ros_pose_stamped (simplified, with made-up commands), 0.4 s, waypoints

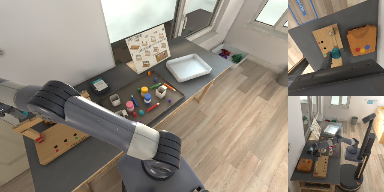R 535 455 273, 0 0 -100, 99 13 0, 30. Base. Camera 5 117 784, 51 -31 -80, -52 -86 0
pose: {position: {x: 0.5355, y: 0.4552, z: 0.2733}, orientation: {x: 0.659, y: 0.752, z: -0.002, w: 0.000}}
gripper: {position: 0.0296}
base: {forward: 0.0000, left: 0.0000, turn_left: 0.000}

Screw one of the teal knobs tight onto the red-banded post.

pose: {position: {x: 0.5360, y: 0.4534, z: 0.2737}, orientation: {x: 0.659, y: 0.752, z: -0.003, w: 0.000}}
gripper: {position: 0.0204}
base: {forward: -0.0011, left: 0.0059, turn_left: 0.000}
